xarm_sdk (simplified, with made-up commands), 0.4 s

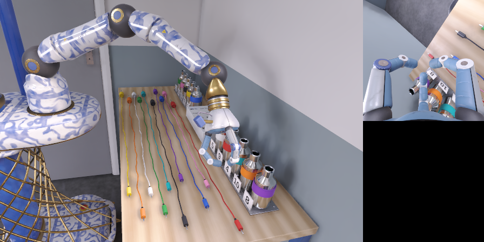R 573 -467 182, 0 -63 -78, -1 78 -63, 27, tips 0 -22 133, 19 11 133, -19 11 133. Base. Camera 316 -892 559, 25 85 -47, 97 -25 6
arm.set_servo_cartesian([573.4, -466.7, 181.5, -141.2, -0.1, -179.4])
arm.set_gripper_position(164)
arm.move_thumb(0.0, -21.8, 132.8)
arm.move_index(18.7, 10.8, 132.7)
arm.move_middle(-18.8, 10.9, 132.7)
base.move(0.0, 0.0, 0.0)

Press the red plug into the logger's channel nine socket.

arm.set_servo_cartesian([594.2, -472.7, 132.8, -141.2, -0.2, -176.4])
arm.set_gripper_position(166)
arm.move_thumb(0.0, -21.7, 132.8)
arm.move_index(18.8, 11.0, 132.3)
arm.move_middle(-18.9, 11.1, 132.3)
base.move(0.1, 0.2, 0.0)
